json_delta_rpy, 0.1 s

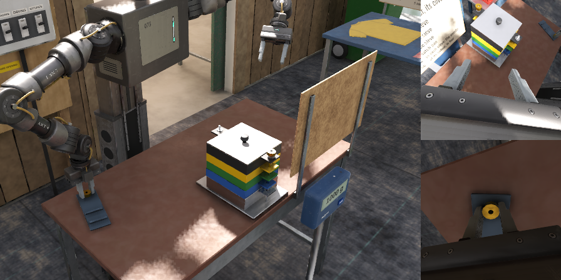R 123 -431 23, 0 0 -100, 22 98 0, 29. L 487 209 400, 20 -67 -71, -96 -28 0, 71. Base. Camera 1167 -1180 1049, -47 69 -55, 82 57 1

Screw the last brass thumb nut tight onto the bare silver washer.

{"right": {"position": {"x": 2.0, "y": -2.0, "z": 9.0}, "grip": 0.21}}
